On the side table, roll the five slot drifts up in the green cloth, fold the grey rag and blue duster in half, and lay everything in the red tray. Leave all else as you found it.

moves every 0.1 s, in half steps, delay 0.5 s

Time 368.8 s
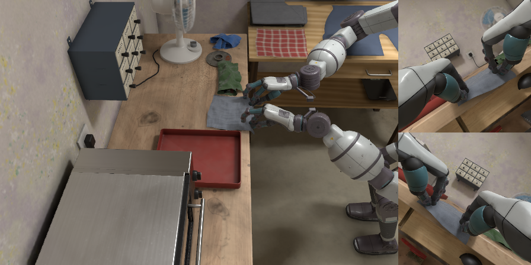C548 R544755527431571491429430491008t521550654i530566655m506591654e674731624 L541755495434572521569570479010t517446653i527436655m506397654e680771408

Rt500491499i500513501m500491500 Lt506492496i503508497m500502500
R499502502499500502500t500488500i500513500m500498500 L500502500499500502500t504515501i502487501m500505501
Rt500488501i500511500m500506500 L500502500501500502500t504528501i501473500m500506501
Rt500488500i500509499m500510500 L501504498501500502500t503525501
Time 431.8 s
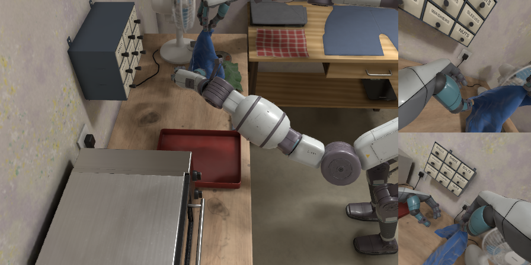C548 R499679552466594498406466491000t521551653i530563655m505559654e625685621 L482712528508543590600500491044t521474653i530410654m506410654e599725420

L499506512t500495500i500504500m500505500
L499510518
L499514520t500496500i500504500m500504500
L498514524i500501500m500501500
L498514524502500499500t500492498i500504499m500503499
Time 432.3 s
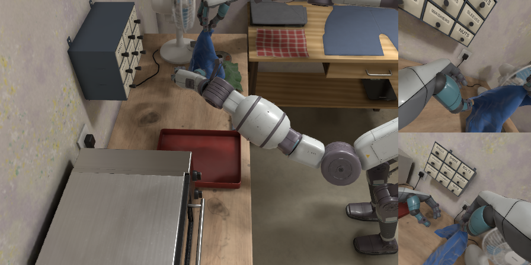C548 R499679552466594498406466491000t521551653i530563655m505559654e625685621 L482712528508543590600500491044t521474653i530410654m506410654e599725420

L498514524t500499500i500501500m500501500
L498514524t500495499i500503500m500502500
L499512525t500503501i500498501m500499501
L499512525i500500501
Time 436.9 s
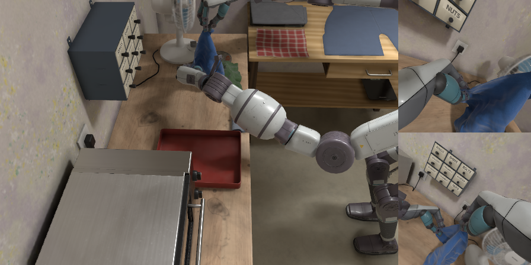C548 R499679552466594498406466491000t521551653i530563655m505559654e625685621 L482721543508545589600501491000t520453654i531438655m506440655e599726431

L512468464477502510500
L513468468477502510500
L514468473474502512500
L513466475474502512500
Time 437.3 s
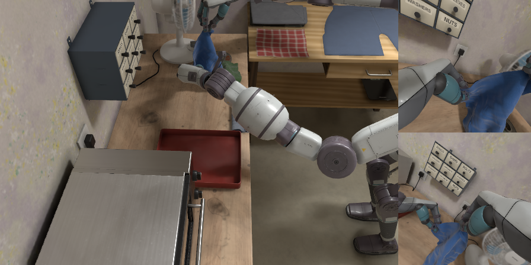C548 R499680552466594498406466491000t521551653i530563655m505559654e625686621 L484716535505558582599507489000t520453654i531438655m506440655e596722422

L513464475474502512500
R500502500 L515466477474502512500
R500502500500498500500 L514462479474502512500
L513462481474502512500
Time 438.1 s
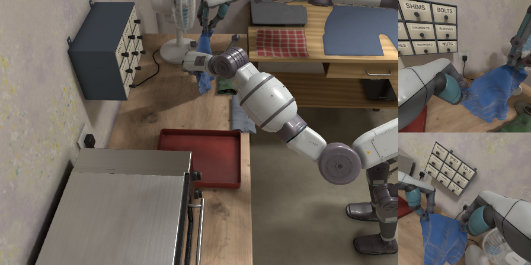C548 R499680552466594497406466490000t521551653i530563655m505559654e625686621 L489704522494583556597519482000t520453654i531438655m506440655e591711410

R500500500498498499500 L513460489475498514500e484458489
R500502500 L513458491475498514500
L512462493478498513500
L510468494480498511500
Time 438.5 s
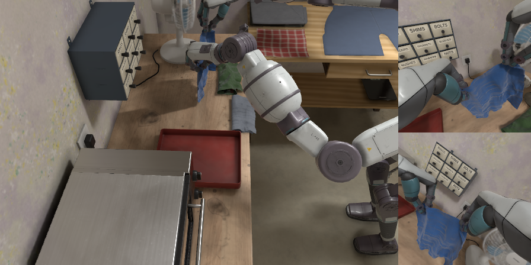C548 R499680552466594497407466490000t521551653i530563655m505559654e625686621 L491696517486591540595524478000t520453654i531438655m506440655e588704407

L507474496483498508500
L507478496486498506500
L507484498490498506500
L503488497493498504500
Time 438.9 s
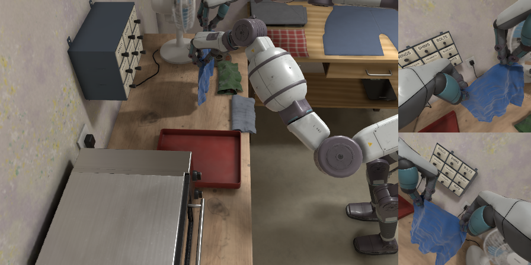C548 R499680552466594496407466489000t521551653i530563655m505559654e625686622 L494687514475594523592530475000t520453654i531438655m506440655e585696405

L501494498
hold
hold
hold
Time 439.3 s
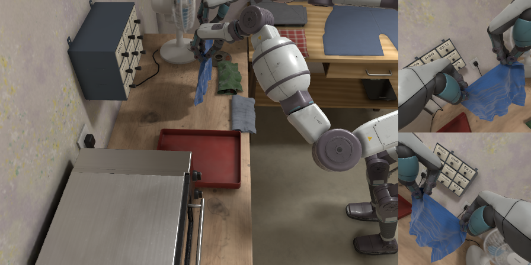C548 R499680552466594496407466489000t521551653i530563655m505559654e625686622 L495682513469594512590533473000t520453654i531437655m506440655e584692406

hold
hold
hold
hold
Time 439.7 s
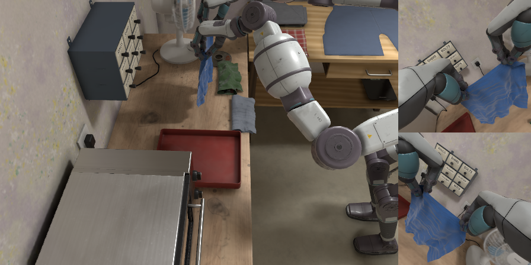C548 R499680552466594496407466489000t521551653i530563655m505559654e625686622 L495681512468594510590534473000t520453654i531437655m506440655e583691406

hold
hold
hold
hold
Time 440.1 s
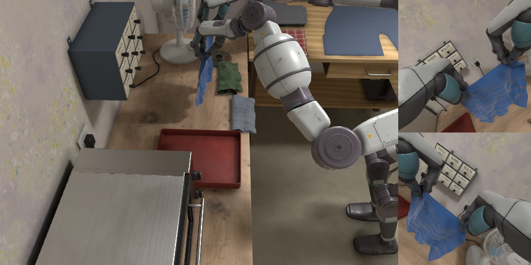C548 R499680552466594496407466489000t521551653i530563655m505559654e625686622 L495681512468594510590534473000t520453654i531437655m506440655e583691406

hold
R504500495 L504500493
R506500487 L508500486
R510498478 L510500478
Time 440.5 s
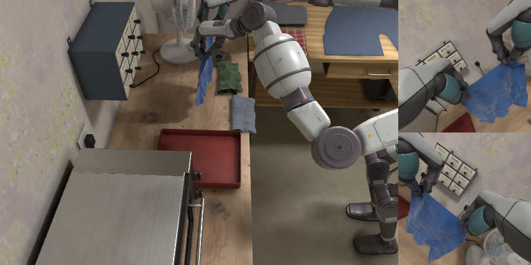C548 R499680552466594496407466489000t521551653i530563655m505559654e625686622 L495681512468594510590534473000t520453654i531437655m506440655e583691406

R514496471501500502500 L514500471
R518496464 L518500464499502502500
R520496456 L520500456e517504453
R524496449 L524500449e521504446
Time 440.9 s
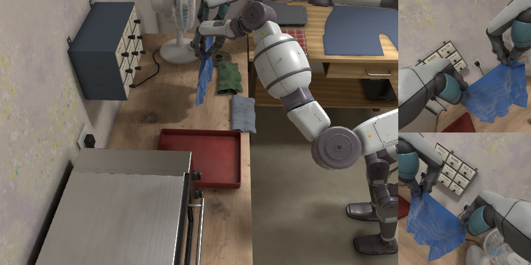C548 R499680552466594496407466489000t521551653i530563655m505559654e625686621 L496681512468594510590534473000t520453654i531437655m506440655e584691405

R526494441 L528500441e524506442
R529496438500498500500 L529504439500500500500e526510441
R529494438499498502500 L529500439e528508441
R528496441 L529500439500500500500e530506442
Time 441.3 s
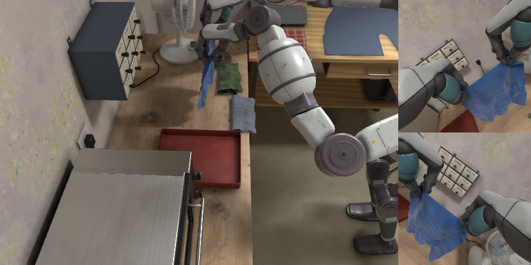C548 R502680545465594496407465489000t521551653i530563655m505559654e624687619 L499681505467594510590535472000t520453654i531437655m506440655e586693397

R527494439 L528500441e530504442
R529494439500500500500 L528502441500500500500
R529496439e478500475 L529502439
R529496439e478498473 L529500439
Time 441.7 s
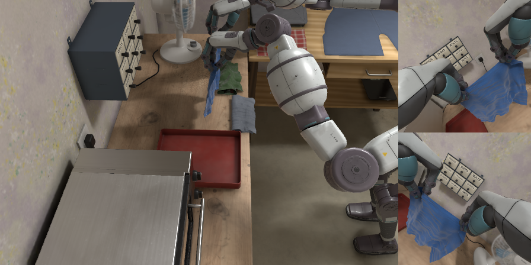C548 R508679533465594496407465489000t521551653i530563655m505559654e620688616 L504681493466593510589536472000t520453654i531437655m506440655e592694385

R527494439499500502500e477500471 L529500439500500500500
R529494438e476500467 L529500439
R529498439 L528504441500502500500
R527496439 L526502441
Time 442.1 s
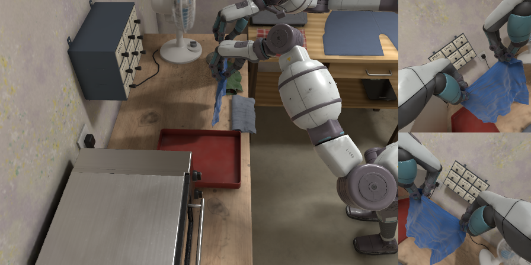C548 R514678520464593496408464489000t521551653i530563655m505559654e616689610 L510681480465593511589536473000t520453654i531438655m506440655e599695373

R527502439 L527508439500500500500
R525504438501500502500 L527508439
R526506436e478504461 L525508438501500502500
R526510436499500502500e478504461 L525510440
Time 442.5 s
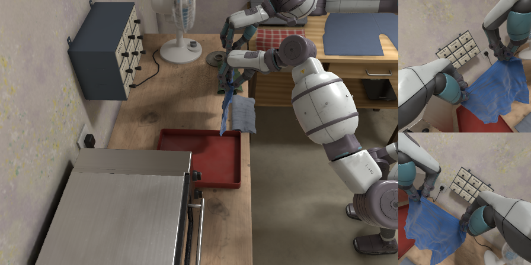C548 R520677507463593495408463489000t521551653i530563655m505559654e611689604 L516682467465593511589537473000t520453654i531438655m506440655e607695361

R523512438499500502500e480506459 L525512440
R523516438e481510455 L523516440500500500500
R523514440499500502500e482510454 L521514439501500502500
R523520440499500502500e483512456 L523518440
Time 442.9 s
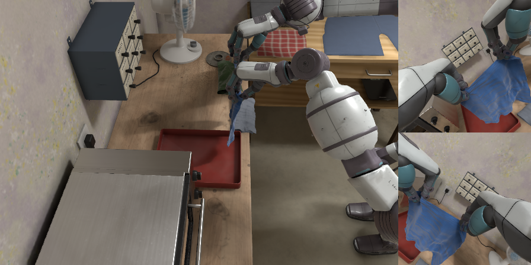C548 R525677494462592496408462489000t521551653i530563655m505559654e606691595 L522683454464593511588538472000t520453654i531438655m506440655e618695349

R523520440 L522518442
R520522448499500502500 L520522448499500502500
R518528457 L516528457
R510534472 L509534474
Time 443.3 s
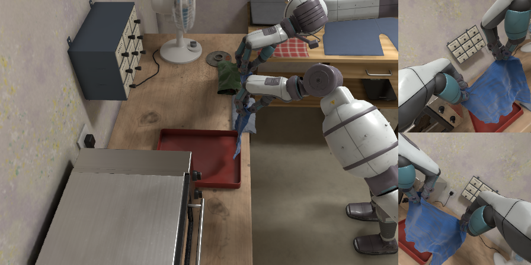C548 R530680481461592495409461489000t521551653i530563655m505559654e602692586 L526686441462592512588539473000t520453654i531438655m506440655e631692337

R504536486 L504536486e527490485
R501536496 L501534496
R500528500 L501528498500500500500
R500520500 L500522500
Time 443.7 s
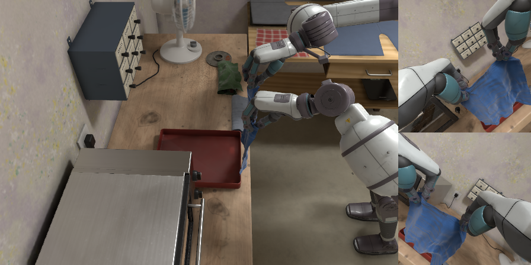C548 R534684469460591495409459489000t521551653i530563655m505559654e599696578 L531690429461591512587541473000t520453654i531438655m506440655e644687328

R500514500 L500516500
R500508500 L500508500
hold
hold
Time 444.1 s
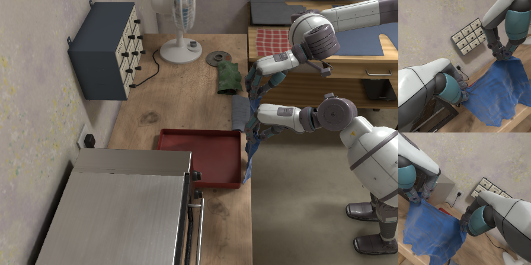C548 R535692466460591495409459489000t521551653i530563655m505559654e601700577 L531697427461591512587541473000t520453654i531438655m506440655e648687326

hold
R500500500
hold
hold
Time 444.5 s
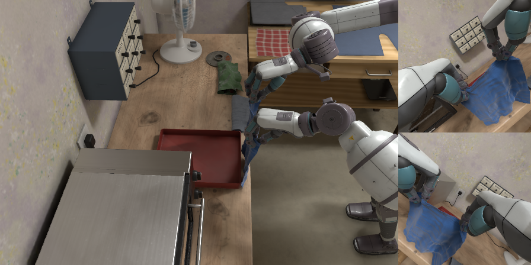C548 R535694466460591495409460489000t521551653i530563655m505559654e601701577 L531700426461591512587541473000t520453654i531438655m506440655e649687326

hold
hold
hold
hold
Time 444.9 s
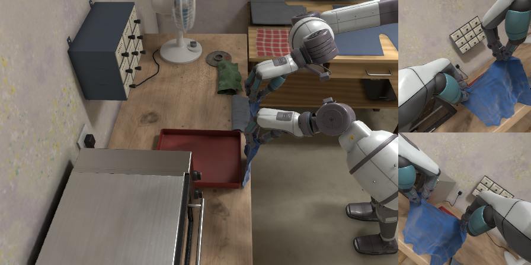C548 R535694466460591495409459489000t521551653i530563655m505559654e601701577 L531700426461591512587541473000t520453654i531438655m506440655e649687326

hold
hold
hold
hold
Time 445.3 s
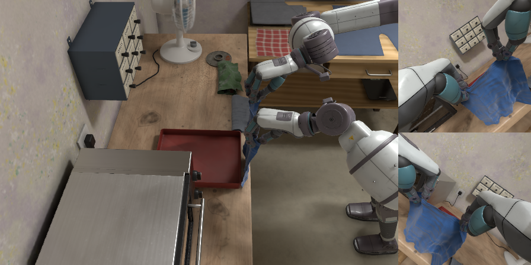C548 R535694466460591495409459489000t521551653i530563655m505559654e601701577 L531700427461591512587541473000t520453654i531438655m506440655e649687326

R491500502e498492506 L491502502
R483502502 L483502502
R472502503 L472502503501500498500
R462506502 L462504502
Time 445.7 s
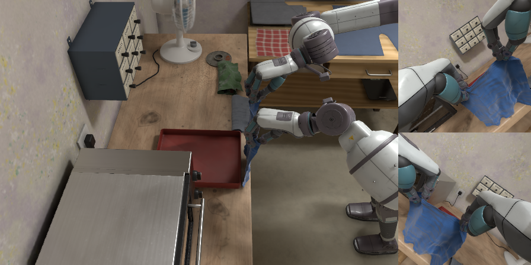C548 R535694466460591495409459489000t521551653i530563655m505559654e601701577 L531700427461591512587541473000t520453654i531438655m506440655e649687326

R451506503501498498500 L453508504
R445512504 L447512504499500498500
R445514506501500498500e494492498 L443516505
R445520506e495494496 L443520505499498498500
R445520506501500498500e497498495 L447522506
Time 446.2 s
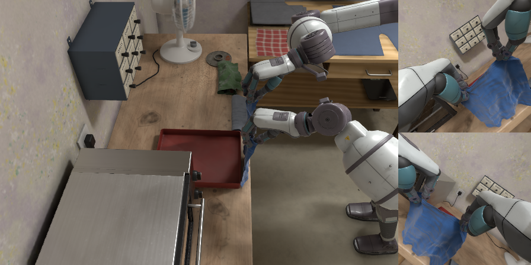C548 R531694467460591495409460489000t521551653i530563655m505559654e601700577 L527700427462592512587540473000t520453654i531438655m506440655e645690329

R447524506e500502494 L447522506501500498500
R448528507499500498500e500502494 L449528505499500498500
R453534506 L453532504
R457538505501500498500 L457538505498500499500
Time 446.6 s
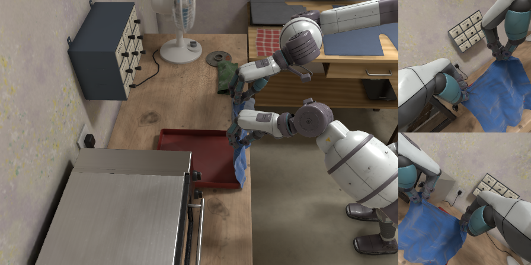C548 R520697467462592496408461488000t521551653i530563655m505559654e600698576 L516703428464592512588538473000t520453654i531438655m506440655e636695335

R461544506 L462544504
R467548506 L468548504500500500500
R474552503500500500500 L474550503
R477554502e505516497 L477552502500500500500e492516514
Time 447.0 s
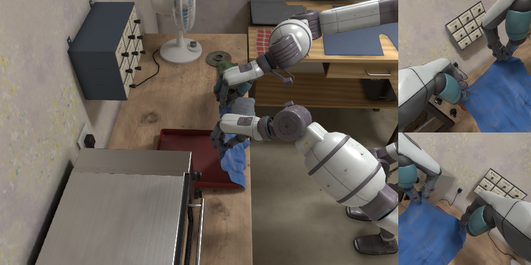C548 R509703469464593496408464489000t521551653i530563655m505559654e599699574 L505709430466593511589536473000t520453654i531438655m506440655e629699342

R474552503500500500500 L474552503e489514516
R472550505 L472552505500500500500
R470548504 L470548504
R474544503 L472542503
